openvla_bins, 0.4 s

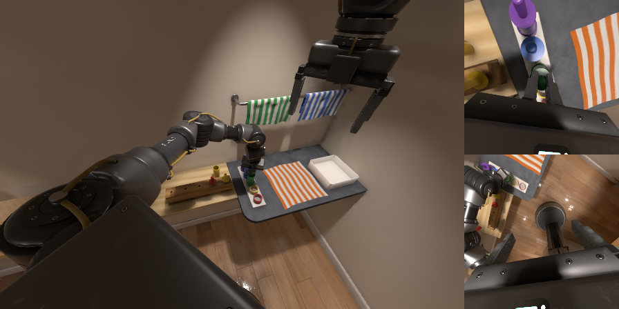R 183 -78 315, 0 72 69, 82 39 -41, 110. L 109 94 856, 5 53 84, 98 15 -16, 15. Base. Head 35 44. Camera 779, 0 -72 -69

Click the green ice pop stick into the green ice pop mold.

128 128 128 128 128 128 255 128 128 128 128 128 128 83 128 128 128 128 128
